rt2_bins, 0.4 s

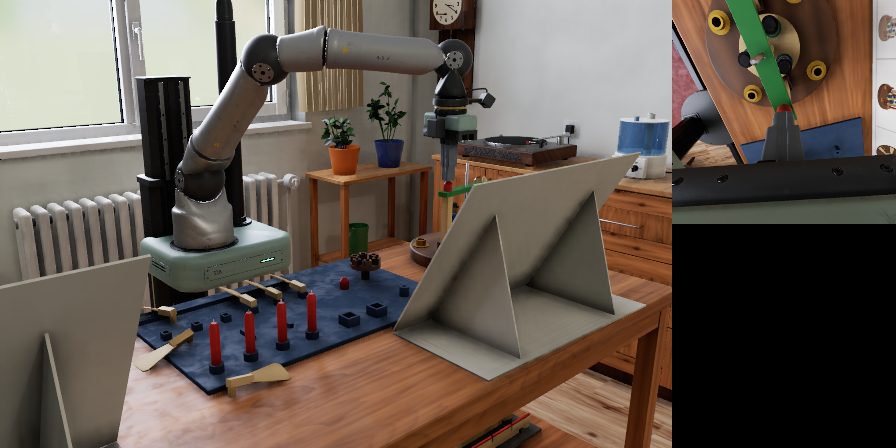R 564 282 192, 1 0 -100, 98 -18 1, 0. Base. Camera 1387 -678 431, -75 61 -26, 63 77 -1

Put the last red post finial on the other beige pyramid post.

0 127 103 137 128 128 127 255 128 128 128
